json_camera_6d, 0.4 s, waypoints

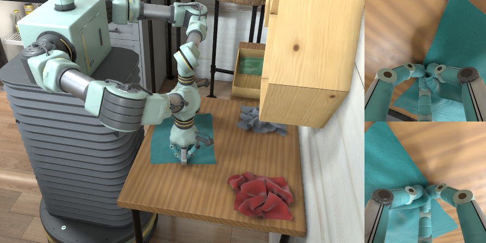R 7 125 1193, 1 79 61, -89 29 -36, 3, tips 0 -11 144, 8 4 144, -8 4 143. L 15 -28 1387, 0 79 62, 84 33 -42, 2, tips 0 12 144, 7 -4 143, -6 -4 143. Base. Camera 846, 0 -79 -62
{"right": {"position": [0.007, 0.125, 1.193], "rotation": [0.465, 0.541, -0.701, -0.885, 0.290, -0.364], "gripper": 0.003, "thumb": [0.000, -0.011, 0.144], "index": [0.008, 0.004, 0.144], "middle": [-0.008, 0.004, 0.143]}, "left": {"position": [0.015, -0.028, 1.387], "rotation": [0.537, -0.519, 0.665, 0.844, 0.330, -0.423], "gripper": 0.002, "thumb": [0.000, 0.012, 0.144], "index": [0.007, -0.004, 0.143], "middle": [-0.006, -0.004, 0.143]}, "base": [0.000, 0.000, 0.000]}

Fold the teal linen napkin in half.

{"right": {"position": [0.008, 0.124, 1.194], "rotation": [0.465, 0.541, -0.701, -0.885, 0.290, -0.364], "gripper": 0.000, "thumb": [0.000, -0.008, 0.143], "index": [0.004, 0.002, 0.142], "middle": [-0.004, 0.002, 0.141]}, "left": {"position": [0.016, -0.026, 1.386], "rotation": [0.537, -0.519, 0.665, 0.844, 0.330, -0.423], "gripper": 0.000, "thumb": [0.000, 0.007, 0.143], "index": [0.003, -0.002, 0.142], "middle": [-0.004, -0.002, 0.142]}, "base": [0.000, 0.000, 0.000]}
